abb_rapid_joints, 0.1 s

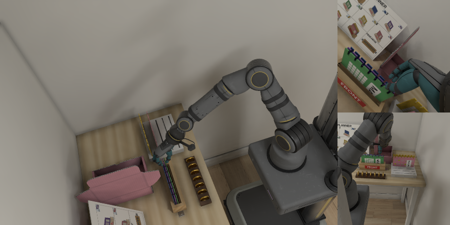R joints -109 -36 -127 110 2 13 -37, 524 -132 950, 9 12 -99, 99 7 10, 12, tips 13 27 105, 18 52 105, 4 52 105. Torso joints 573. Base. Camera 544 518 2195, -7 -57 -82, -95 29 -12
MoveAbsJ [-109.0,-36.1,-127.5,109.9,2.3,12.6,-37.2], vmax, fine, tool0;
g_MoveTo 12.3;
Set_thumb [12.8,26.9,104.7];
Set_index [17.7,51.7,105.0];
Set_middle [3.8,51.8,105.3];
Set_torso [572.6];
Set_base [0.0,0.0,0.0];

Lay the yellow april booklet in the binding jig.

MoveAbsJ [-109.9,-40.1,-132.3,98.3,1.9,20.5,-41.7], vmax, fine, tool0;
g_MoveTo 13.4;
Set_thumb [12.9,25.8,105.1];
Set_index [17.7,52.4,105.5];
Set_middle [3.8,51.8,105.4];
Set_base [-0.1,0.1,0.0];
